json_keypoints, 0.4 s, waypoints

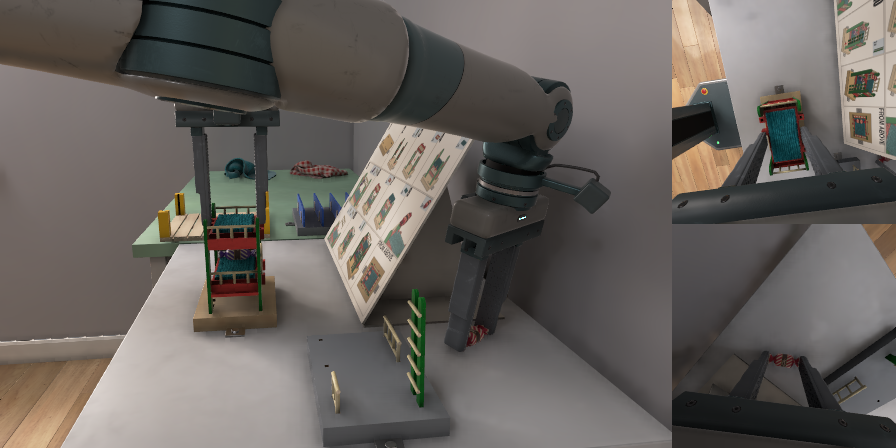R 763 -117 816, -11 14 -98, -81 -59 0, 54. L 480 33 932, 0 0 -100, 100 0 0, 60. Base. Camera 527 -668 1085, 13 96 -23, 99 -13 0
{"right": {"points": [775.7, -133.8, 934.4, 792.4, -94.9, 816.2, 732.8, -138.6, 816.5]}, "left": {"points": [480.4, 33.3, 1052.5, 520.5, 33.3, 932.5, 440.1, 33.6, 932.5]}, "base": [0.0, 0.0, 0.000]}

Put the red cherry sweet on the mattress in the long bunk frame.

{"right": {"points": [758.0, -159.6, 957.7, 768.5, -118.8, 839.8, 717.6, -169.2, 839.6]}, "left": {"points": [475.9, 51.1, 1087.4, 516.2, 51.1, 967.5, 435.8, 51.4, 967.4]}, "base": [0.1, 0.0, 0.000]}
